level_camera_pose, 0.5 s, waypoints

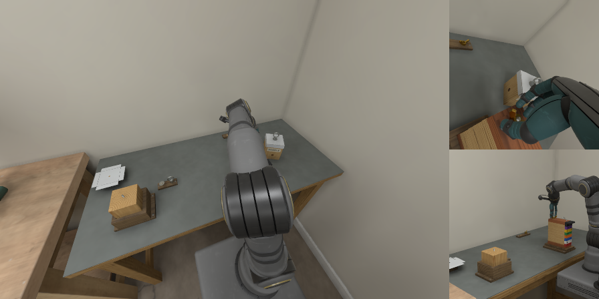R 106 424 500, 0 100 0, 69 0 72, 25, tips 24 20 104, 20 60 106, 3 56 103. Base. Camera 631, 0 69 72, 100 0 0
R527606375500600500569500572025t500500500i500500500m500500500 B500500500

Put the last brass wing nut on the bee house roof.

R527606375500600500566500575030t490497500m502504502
